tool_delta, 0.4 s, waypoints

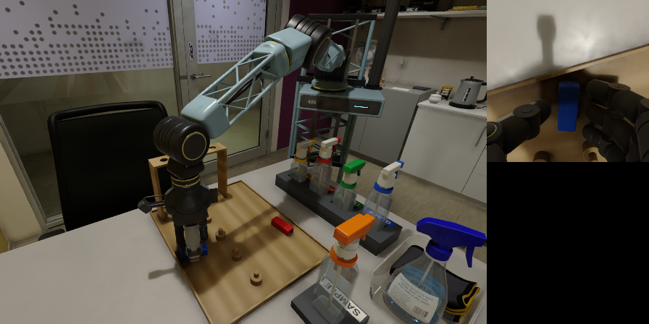R -114 467 447, 0 100 0, -26 0 97, 39, tips 0 -32 176, 30 30 178, 0 30 178, -30 30 178. Base. Camera 508, 1 47 88, 100 -2 0

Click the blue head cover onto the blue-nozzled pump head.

R499500508500500499499t500501500i500500500m500500500r500500500
